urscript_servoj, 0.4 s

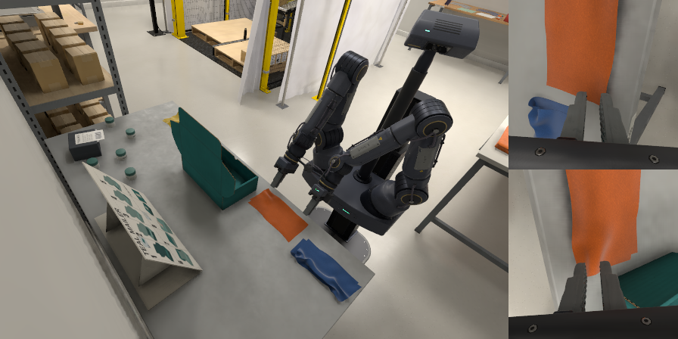R joints -72 25 -74 143 -41 -5 -48, 383 -199 54, 55 0 -84, 84 0 55, 14. L joints -58 35 -11 125 -72 32 20, 382 -18 53, 54 0 -84, -84 0 -54, 14. Torso joints 426. Base. Camera 1037 265 885, -53 -49 -69, -74 67 10
servoj([-1.2499, 0.4322, -1.2853, 2.4906, -0.7071, -0.0855, -0.8352]) # right
rq_move(223) # right
servoj([-1.0169, 0.6157, -0.2001, 2.1764, -1.2564, 0.5563, 0.3409]) # left
rq_move(223) # left
set_torso([0.426])
set_base([0.000, 0.000, 0.0000])

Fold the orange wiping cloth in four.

servoj([-1.2884, 0.4166, -1.3143, 2.4952, -0.7063, -0.0637, -0.8371]) # right
servoj([-1.0167, 0.6010, -0.1905, 2.1781, -1.2358, 0.5693, 0.3211]) # left
